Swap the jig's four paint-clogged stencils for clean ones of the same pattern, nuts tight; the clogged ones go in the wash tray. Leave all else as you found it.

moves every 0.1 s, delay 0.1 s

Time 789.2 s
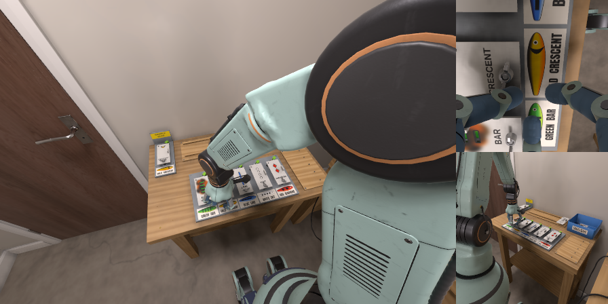C549 R494646318500600500475500403026t500483645i520511647m480511647e531515280 E484550

R508500512t500494502
R512501508t500493503
R514501502t500492503
R513500498t500493503
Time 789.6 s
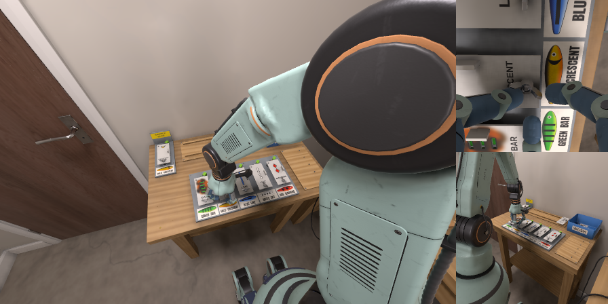C549 R496646323499600500475500403027t500481645i520511647m480511647e532515281 E484550

R506501502t500495502
R500502508
R497501507t500500499
R498500503t500501499
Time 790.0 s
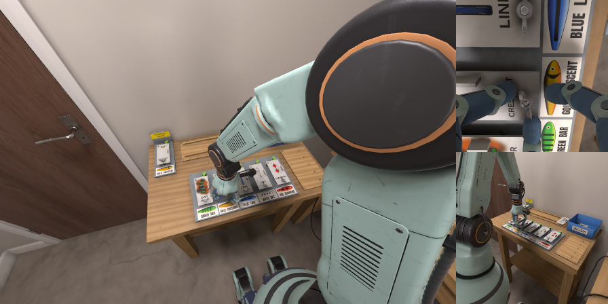C549 R499646324500600500475500403031t500475648i520511647m480512647e532515282 E484550

Rt500502499
hold
R500500500500502500500t500506500i496498500m504497500
R500500500500513500500
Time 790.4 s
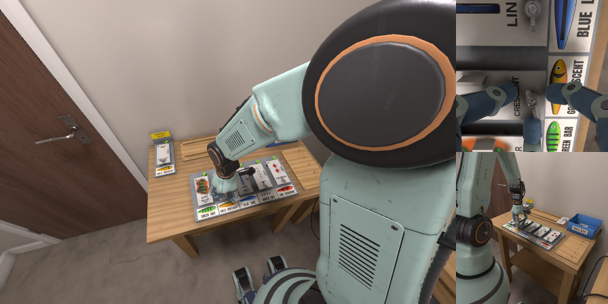C549 R498646325500600500475500403030t500476647i520511647m480512647e532516282 E484550

R500500500500524500500t500505500i496497500m504497500
R501500500500519500500t500506500i495497500m505497500
R500500500500510500500t500506500i495497500m505498500
R500500500500504500500t500501500i495498500m505498500
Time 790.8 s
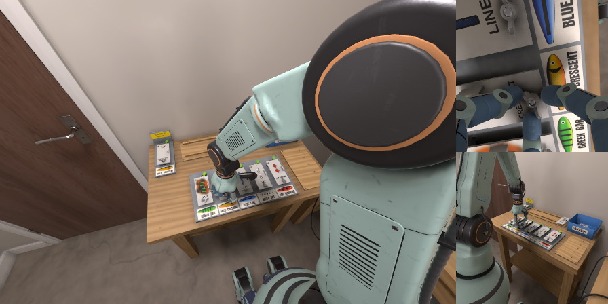C549 R498646325500600500453500412019t500482647i515509647m484509647e532515282 E484550

R500500499500504500500t500499499i495497500m505497500
R500500499500507500500i495497500m505497500
R500500499500512500500t500502499i499499499m501499499
R501501500499519500500t500509497i493496496m507497496
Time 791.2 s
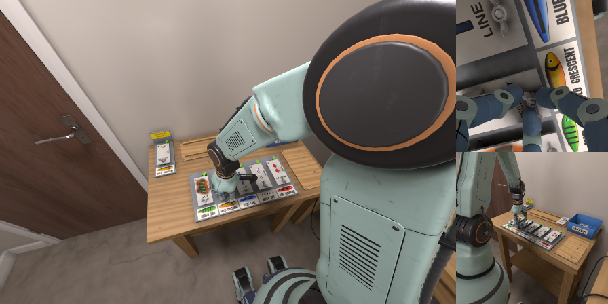C549 R498646324500600500446500416013t500482647i511506647m489506647e532515282 E484550

R501501500499524500500t500515494i486493491m514493491
R500500499500527500500t500517492i481489487m519490487
R500500499500528499500
R501500499500528499500m517492489
